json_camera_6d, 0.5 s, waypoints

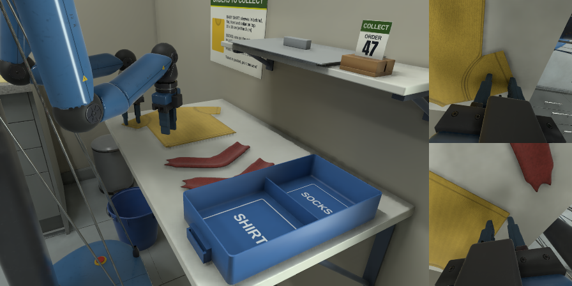R -146 -48 949, -1 90 44, -37 41 -83, 30. L -314 -86 1129, -2 90 44, -88 19 -43, 35. Base. Camera 1257, 1 -90 -44
{"right": {"position": [-0.146, -0.048, 0.949], "rotation": [0.928, 0.171, -0.330, -0.371, 0.406, -0.835], "gripper": 0.030}, "left": {"position": [-0.314, -0.086, 1.129], "rotation": [0.465, 0.401, -0.789, -0.885, 0.188, -0.426], "gripper": 0.035}, "base": [0.000, 0.000, 0.000]}

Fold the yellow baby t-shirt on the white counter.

{"right": {"position": [-0.146, -0.048, 0.949], "rotation": [0.928, 0.171, -0.330, -0.371, 0.406, -0.835], "gripper": 0.030}, "left": {"position": [-0.314, -0.084, 1.130], "rotation": [0.465, 0.401, -0.789, -0.885, 0.188, -0.426], "gripper": 0.033}, "base": [0.000, 0.000, 0.000]}
